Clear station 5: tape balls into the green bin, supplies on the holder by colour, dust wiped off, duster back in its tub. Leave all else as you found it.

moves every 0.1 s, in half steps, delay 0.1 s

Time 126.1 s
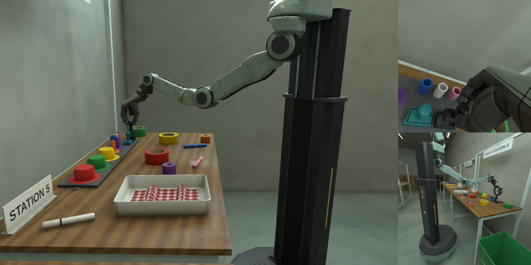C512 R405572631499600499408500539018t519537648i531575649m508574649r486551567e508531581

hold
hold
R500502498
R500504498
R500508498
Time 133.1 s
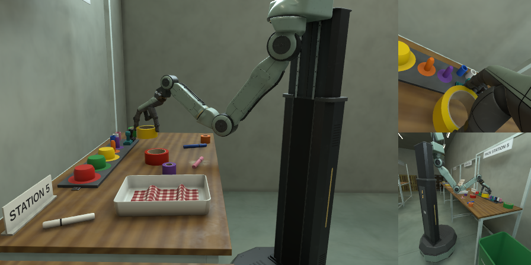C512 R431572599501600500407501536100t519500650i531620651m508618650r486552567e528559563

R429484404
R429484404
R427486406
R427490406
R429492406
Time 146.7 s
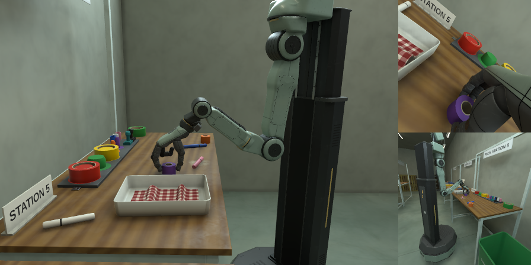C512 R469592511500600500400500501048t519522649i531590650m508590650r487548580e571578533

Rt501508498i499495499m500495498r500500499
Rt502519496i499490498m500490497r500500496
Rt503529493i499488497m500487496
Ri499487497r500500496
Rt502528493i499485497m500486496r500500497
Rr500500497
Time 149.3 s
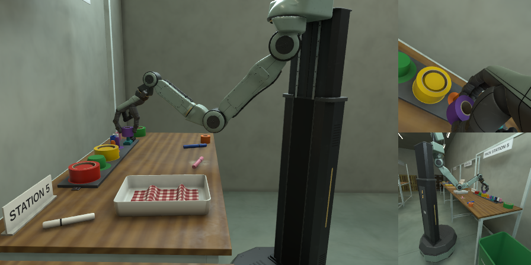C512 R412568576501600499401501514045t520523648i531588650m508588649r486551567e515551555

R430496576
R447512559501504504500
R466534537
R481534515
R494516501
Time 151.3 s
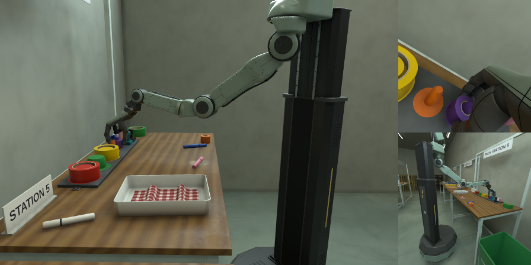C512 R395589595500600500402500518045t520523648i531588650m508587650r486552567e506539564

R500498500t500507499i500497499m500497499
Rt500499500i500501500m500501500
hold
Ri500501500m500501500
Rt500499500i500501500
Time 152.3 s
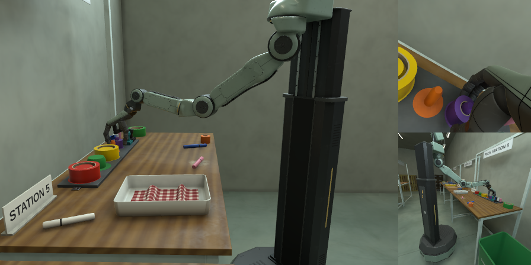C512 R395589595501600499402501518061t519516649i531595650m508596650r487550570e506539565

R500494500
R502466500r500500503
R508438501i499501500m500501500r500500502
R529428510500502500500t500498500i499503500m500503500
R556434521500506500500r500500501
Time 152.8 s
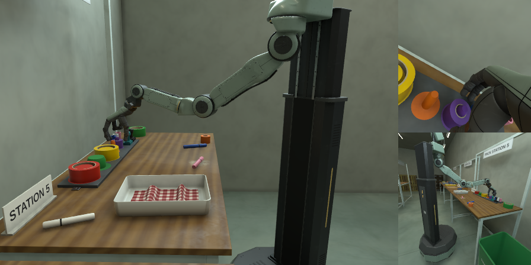C512 R396581595500600499402500518067t519513649i531598650m508599650r487548579e506539565

R581456528500508500500t500498500
R598478533500508498500
R607488538500510498500
R611490539498510498500
R613492539498510498500
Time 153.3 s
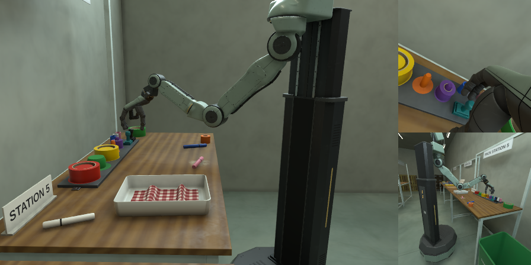C512 R418570603499600500403499525071t519511649i530601650m508602650r487548580e519551566

R613494541500510498500
R613494541501510496500
R613496539499510496500
R615498540498510498500
R613500541498510498500
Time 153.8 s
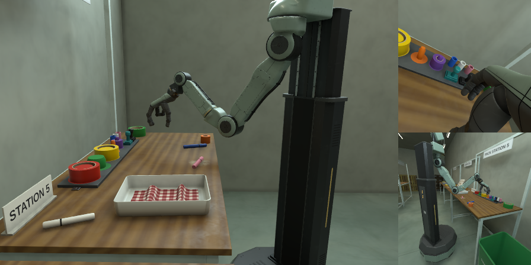C512 R450568614499600500406499535072t519511649i530601650m508602650r487548580e537562568

R613502541500510498500
R613502541500510498500
R613504539499510496500
R615506542501510496500
R615508542500510498500
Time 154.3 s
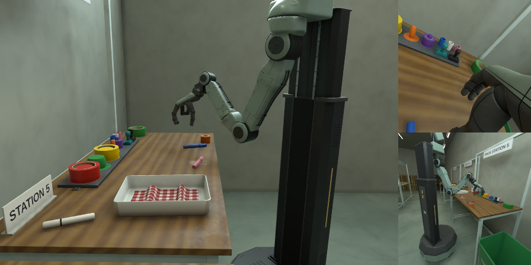C512 R481568625499600500410499544072t519511649i530601650m508602650r487548580e553569568

R611510539500510498500
R584522531500508498500
R554538518498506498500
R527532510
hold
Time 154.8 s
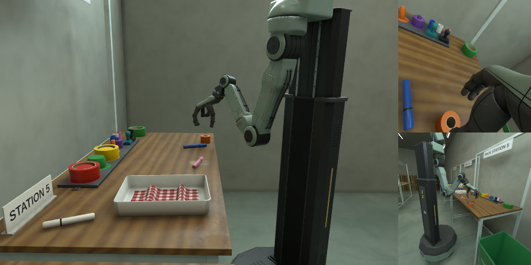C512 R507573634499600500414499551072t519511649i530601650m508602650r487548580e566573565

hold
R500500500
R500502500
R500520500
R500542500
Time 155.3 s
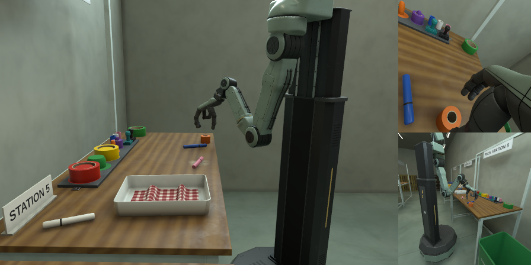C512 R508576634500600500414500551072t519511649i530601650m508602650r487548580e566573565

R500554500
R500556502502500500500t500502500i500499500m500499500
R500552500t500505500i500495500m500495500
R500540500t500509500i500492500m500492500
R502524500t500511500i500490500m500490500
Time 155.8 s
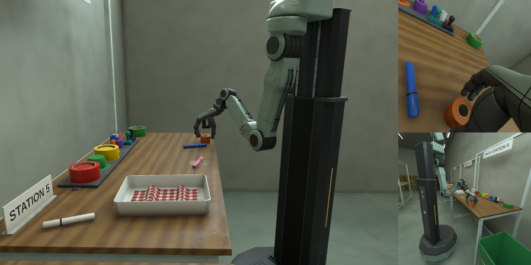C512 R508590634500600500414500551066t520514649i530598650m508599650r487548580e570575558

Rt500511500i500489500m500489500
Rt500500499i500499500m500499500
Rt500507499i500497500m500497499r500500498
Rt501518496i499493498m500493497r500500496
Rt502528494i499486497m500486496
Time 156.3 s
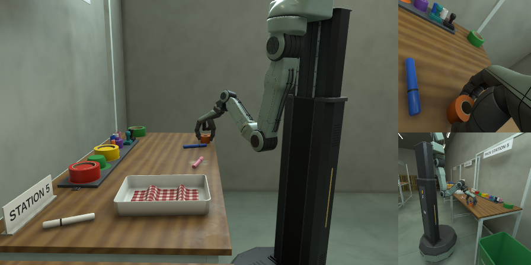C512 R508592634500600500414500551048t519523648i530590650m508590650r487548579e571576556

Ri499486497r500500496
Rt502526494i499485497m500486496r500500497
Rr500500497
Rr500501497
R498498500t503526494r500501497
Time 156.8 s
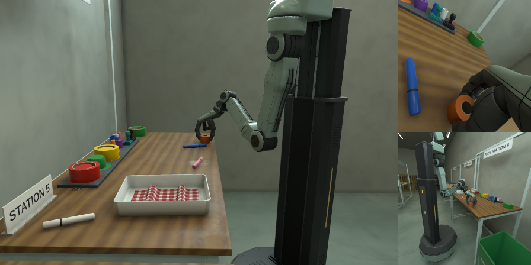C512 R508592634500600500414500551045t519524648i531588649m509589649r487548573e571576556

R491474495
R481446489m499487497r500501497
R451444474500498500500
R417458457500496500500
R399468448500494500500t503527494r500502498
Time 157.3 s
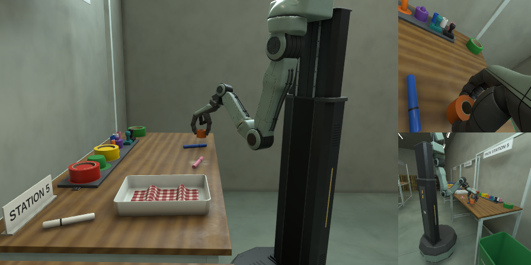C512 R500582630500600500414500550045t519524648i531588649m508589650r487550569e567575559

R395472448500494500500
R397474448500496500500
R397476446500496502500
R397478446500494502500
R395480446
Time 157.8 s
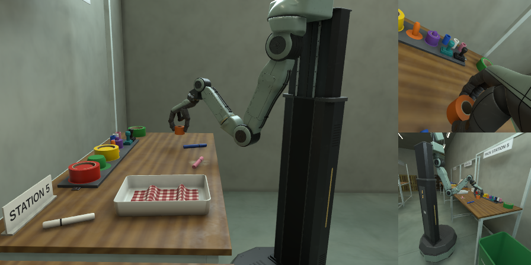C512 R470575616501600501411500546045t520524648i531588650m508589650r486552567e553571561

R395482446500496502500
R395484446500494502500
R395484446500494502500
R395484446500496502500
R395486446500496502500
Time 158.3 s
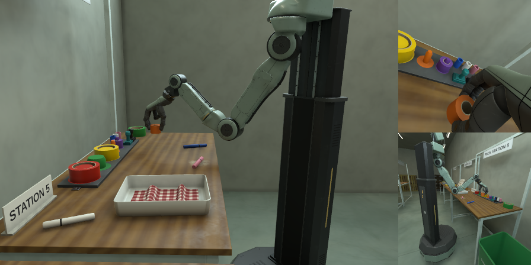C512 R440570600501600500409501542045t520524648i531588650m508589650r486552567e534563561

R395488446500494502500
R395490448500494502500
R395492448500496502500
R395494448502496502500
R397496448502494502500
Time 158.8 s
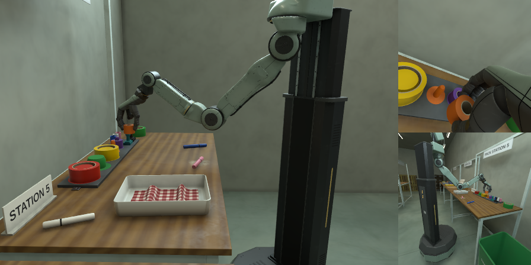C512 R411568585502600500407502538045t520524648i531588650m508589650r486552567e515551557

R421514460
R455536479
R481532493499500504500
hold
hold
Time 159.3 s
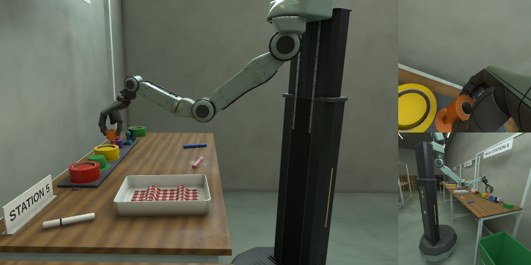C512 R395573577501600500407501536045t520524648i531588650m508589650r486552567e504542553

hold
hold
hold
R500518502
R498536502502500498500
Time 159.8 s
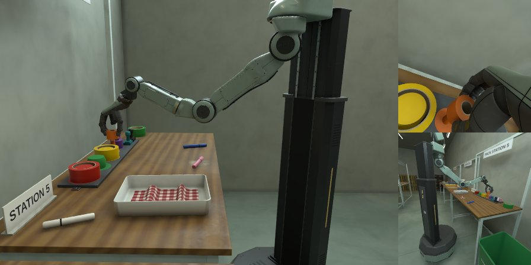C512 R395573578500600500407500536045t520524648i531588650m508589650r486552567e505542553

R498548502
R498550500
R502552500
R502546500
R502528500
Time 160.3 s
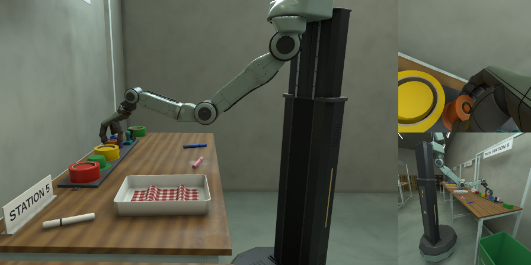C512 R395587578501600501407501535045t520524648i531588650m508589650r486552567e507544553

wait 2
Rt502521496i499490499m500490498
R500498500t501507499i500497499m500497499
Rt500499500i500500499m500500499
Ri500501500m500501500
hold
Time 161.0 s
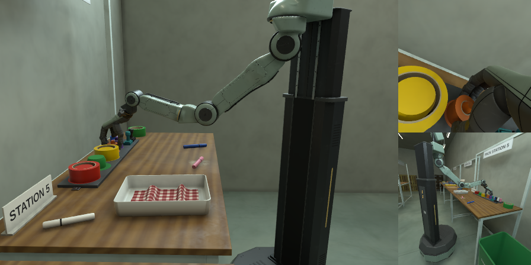C512 R395589578501600501407501536048t520522649i531589649m508590649r486552567e507545552

Rt500500499i500501500m500501500
Rt500498500i500503500m500503500
Rt500493500i500507500m500507500r500498504
Rt500491500i500508500m500508500r500497507
Rt500493500m500505500r500497508
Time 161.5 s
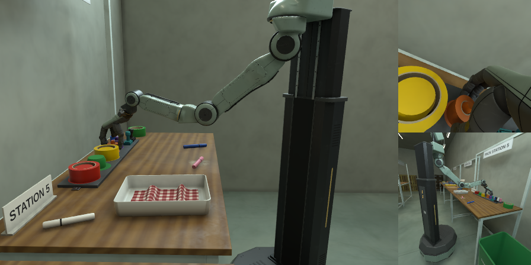C512 R395589578501600501407501536058t520518648i531595650m508595650r487551569e507545552

Rt500497500r500499507
R500494500r500500505
R500470500r500500504
R503442505500498500500t500499500i499501500m500501500
R514432526500494500500t500496500i499504500m500505500
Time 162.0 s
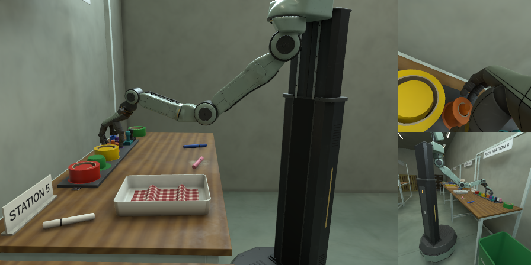C512 R395584578501600501406500535066t520513648i531599650m508599650r487549579e507545552

R524436554498488500500t500492500i500508500m500508500
R535450578498482500500t500490500i500510500m500510500
R541462589498478500500t500489500i500511500m500511500
R536474580498482500500t500489500i500510500m500511500
R528480559498486500500t500489500i500507501m500511500
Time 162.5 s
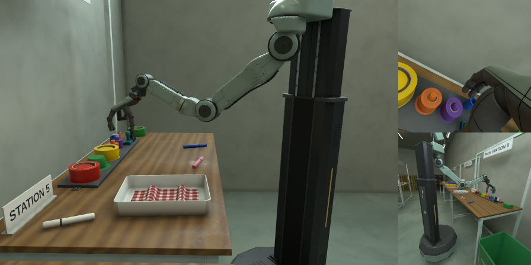C512 R404570596500600501402500521091t519501648i531612650m508611650r487549579e509543563

R516488531500492500500t500490500i500507501m500511500
Rt500491499i500505500m500509500
Ri500504500
Ri500505499
hold
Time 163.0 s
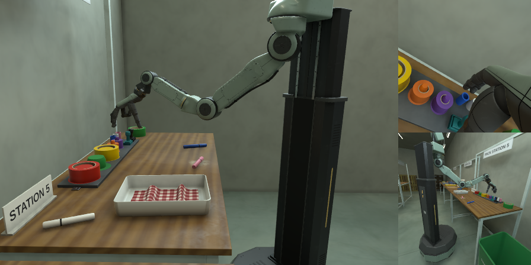C512 R406568602500600500401500516115t519487648i531622650m508625650r487549579e510542568

B504500494
B512500485
B521500474
R496504499 B528499465
R498504502 B535499456
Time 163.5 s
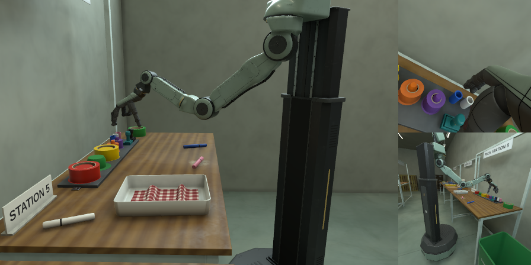C512 R404567609500600500402500522115t519487647i531624650m508625650r487549579e507542570

B540498450
R500500502 B544498444
B547497441
B549497439
B549497440
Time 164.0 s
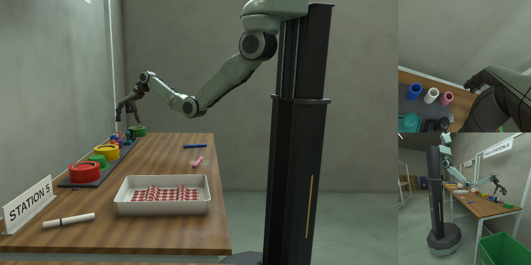C512 R400568639500600500409500542115t519487647i531624650m508626650r487549579e493542578

B547497443
B543498446
B539498452
B533498458
B527499467
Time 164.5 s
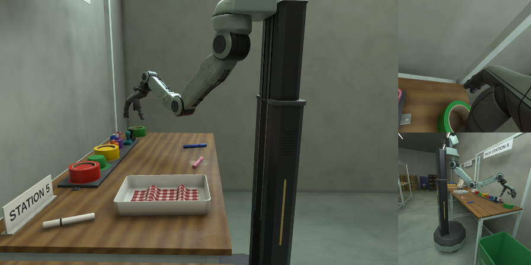C512 R402568669500600500420500560115t519487647i531624650m508626650r487549579e479542590

R500498498 B519499478
B511499487
R501498496
hold
hold
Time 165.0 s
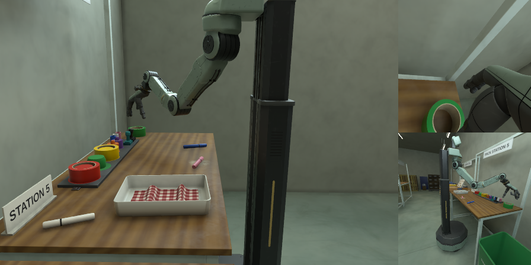C512 R403568677500600500424500565115t519487647i531624650m508626650r487549579e475542595

hold
hold
hold
hold
R500510500500488500500 B500500500
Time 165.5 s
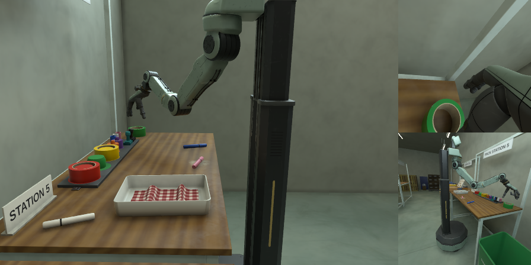C512 R403568677500600500424500565115t519487647i531624650m508626650r487549579e475542595

R498524500500476500500
R498532500500478500500
R498532500500484502500
R500520500500490502500
hold
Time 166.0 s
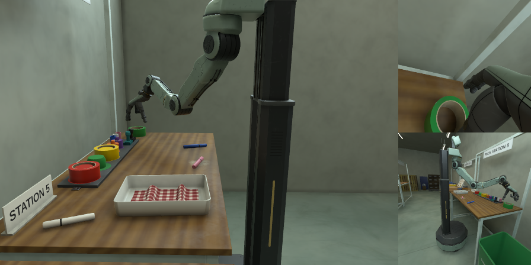C512 R403575677500600500414500551115t519487647i531624650m508626650r487549579e476542596

R500500498500500500500
hold
R500500500
hold
R500516500
R500546500
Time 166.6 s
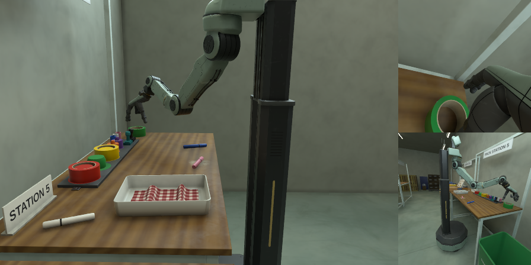C512 R403575677500600500414500551115t519487647i531624650m508626650r487549579e477542596

R500562500t500503501i500497500m500497500
R498556502t500507501i500493500m500493500
R500538500t500510501i500491500m500490500
R500516498t500504501i500500499m500498500
Rt500510502i500498500m500495500r500500498
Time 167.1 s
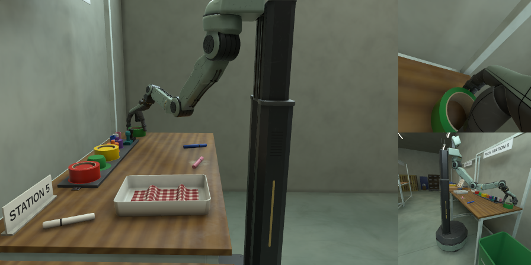C512 R403588677500600500414500551105t519493649i531616651m508619650r487549579e478544594

R500500500t501521504i499492502m500491500r500500496
Rt501528503i499486502m500486500
Rr500500496
Rt500526501i499484502m500485500r500500497
Rr500500497
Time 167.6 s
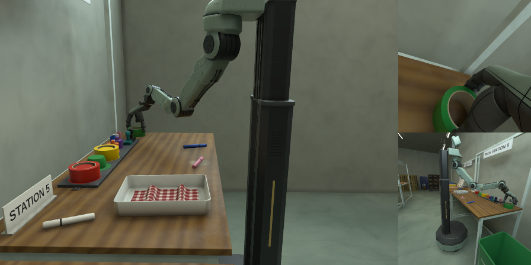C512 R403588677500600500414500551099t520499650i531617650m508617650r487549575e478544594

Rr500501497
Rr500501497
hold
R498482498r500501497
R497450493
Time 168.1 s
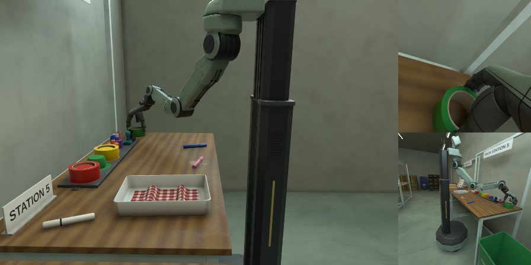C512 R403588677499600500414499551099t519498650i531616651m508616650r487550571e478544594

R491422478500496498500
R485414451500490500500r500502499
R475424423500484500500
R469444400498480500500
R466456390498480500500
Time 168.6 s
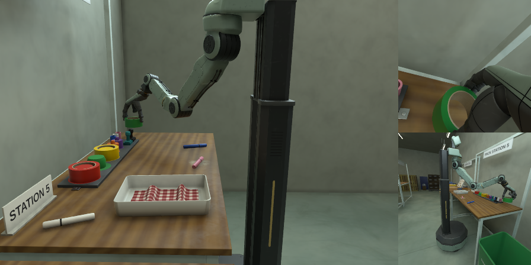C512 R400570667499600501411499545099t519498650i531616651m508616650r487552568e475545592

R467460386498478500500
R469464382498476500500
R474468381496476499500
R476470379496478499500
R480474378498478500500
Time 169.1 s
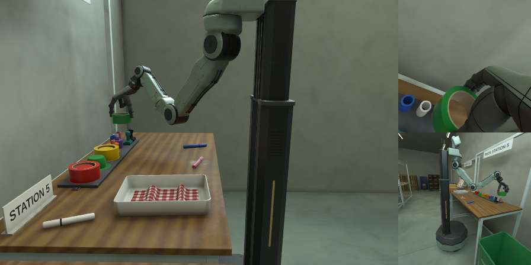C512 R391560635499600500403499525099t519498650i531616651m508616650r487552568e471551581

R482478376498476500500
R487482375498476500500
R489484375498476500500
R493488375498476500500
R497490374498476500500
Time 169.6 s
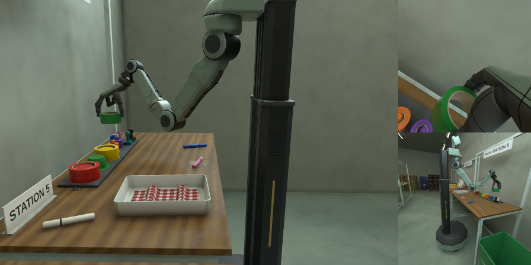C512 R386554601499600500400499504099t519498650i531616651m508616650r487552568e468556568

R501494373498474500500
R503498373498474500500
R507502374498474498500
R513504375498474498500
R517510375498476500500
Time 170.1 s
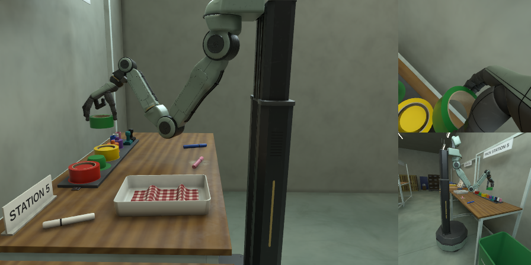C512 R387553567499600500402499480099t519498650i531616651m508616650r487552568e467561554

R519514375498476500500
R520518378498474500500
R521532388498476500500
R521550400498478500500
R517562428498484500500
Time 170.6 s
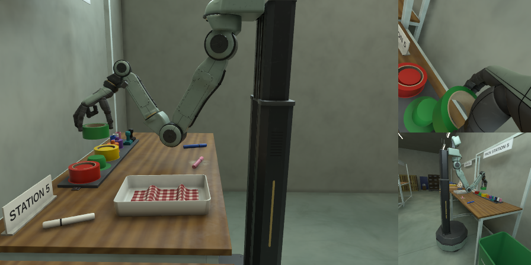C512 R392558533499600500409499458099t519498650i531616651m508616650r487552568e472566540

R510568463498492500500
R504554486
R500524498
R500504500
hold
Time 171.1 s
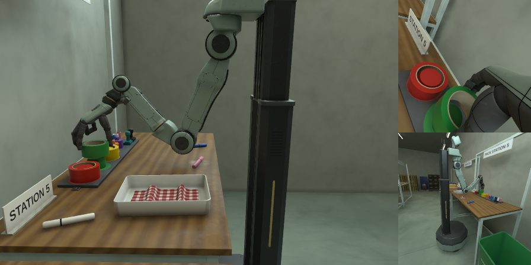C512 R394572523500600499413500451099t519498650i531616651m508616650r487552568e483571534

hold
R500520500
R502544500500500502500
R502558500
R502556500
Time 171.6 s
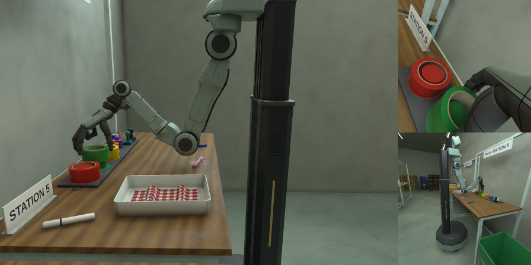C512 R394579523499600499413499451099t519498650i531616651m508616650r487552568e486573534

R502536500
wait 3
Rt500513501i500493501m500493500
R500498500t499500500i500499500m500499500
Rt500499500i500501500m500501500
hold
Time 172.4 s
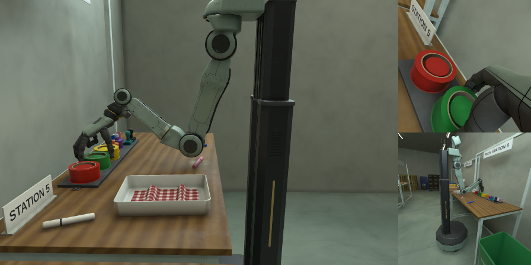C512 R394585523499600499413499451100t519497649i531616650m508616650r487552568e491574534

R500498500t500501501i500501500m500501500
Rt500500501i500501500m500501500
Rt500497499i500504500m500506500r500500501
Rt501494499i499505500m500509500r500498505
Rt501492498i500505499m500507500r500499506
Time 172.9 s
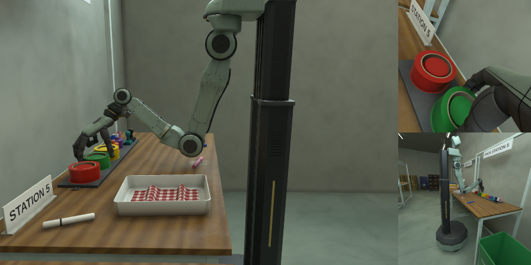C512 R394585523499600499413499451106t519494650i531620650m508619650r487552568e491574534

Rt501494499m500503500r500499506
R500496500t500498499r500499506
R500472500r500498505
R500446500r500498504
R500438500t500499500
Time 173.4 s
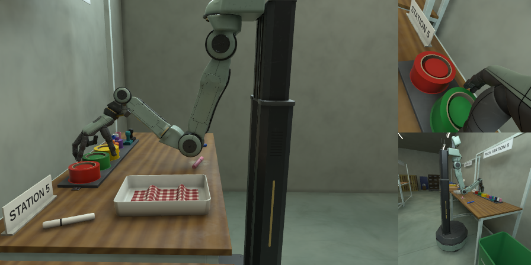C512 R394582523499600499413499452115t520488647i531625649m508626650r487550577e490574534

R500446500
R500468500
hold
hold
hold
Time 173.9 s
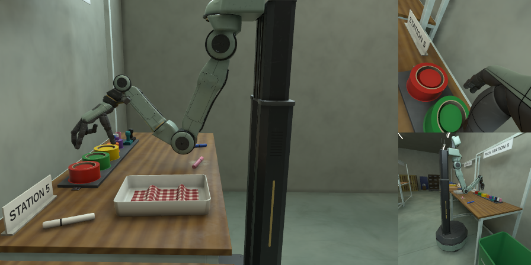C512 R394571523499600499413499451115t520487647i531625649m508626650r487548579e483572535

Ri499500500m500498500
Ri497501500m498479498
Ri493500499m498448484
Ri492500499m499434456
Ri492501499m501453447
Rm501478462
hold
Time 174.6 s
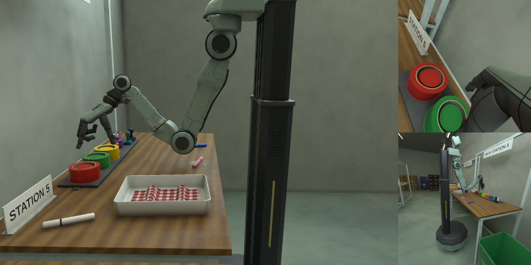C512 R394571523499600499413499451083t520487647i522621650m507558610r487548579e483572535

Rm500498492
hold
R501500480500492498500t500503501i500497501
R504500448498480498500t500507501i500493501
R504502418499468496500t500510501i500490501
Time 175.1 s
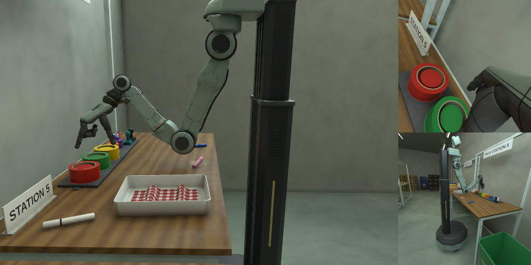C512 R395571521500600499414499449082t520487648i520624649m507552590r487548579e482571534

R508504394499458494500t500511500i500490500
R508502382499454494500t500510500i500490500
R508502378497454493500t500510500i500490500
R508502378495454493500t500511500i500489500
R508504380497454493500t500511500i500489500
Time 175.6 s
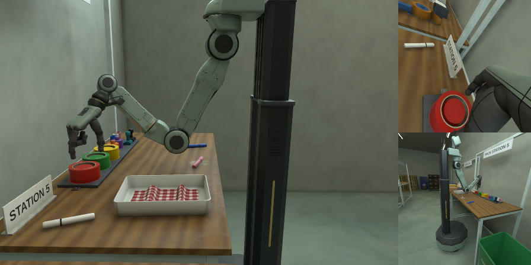C512 R397572492505600499439503421058t520503649i520607650m507552590r487548579e475568526

R508504380497452493500t500511500i500489500
R508502378497452493500t500510500i500489500
R508502378495454493500t500510500i500489500
R508502378495454493500t499509500i500489500
R508502382497454495500t500510500i500495500
